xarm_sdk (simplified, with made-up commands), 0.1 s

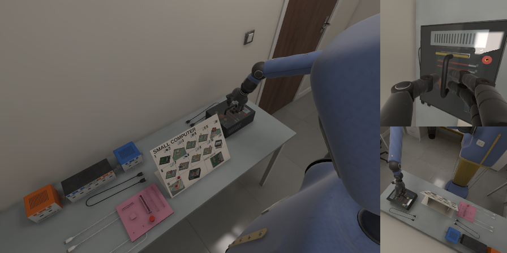R 740 -650 140, 39 -3 -92, -92 5 -40, 21, tips 0 -22 177, 15 21 178, -15 21 179. Base. Camera 135 196 1065, 52 -42 -74, -65 -76 -3
arm.set_servo_cartesian([739.7, -650.3, 139.9, -156.7, -0.5, -93.1])
arm.set_gripper_position(118)
arm.move_thumb(0.0, -22.4, 176.6)
arm.move_index(15.2, 21.0, 178.4)
arm.move_middle(-15.2, 21.4, 178.6)
base.move(0.0, 0.0, 0.0)

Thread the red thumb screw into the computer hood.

arm.set_servo_cartesian([739.7, -650.3, 145.4, -156.7, -0.5, -93.1])
arm.set_gripper_position(133)
arm.move_thumb(0.0, -26.0, 176.6)
arm.move_index(15.2, 24.4, 178.5)
arm.move_middle(-15.2, 25.0, 178.6)
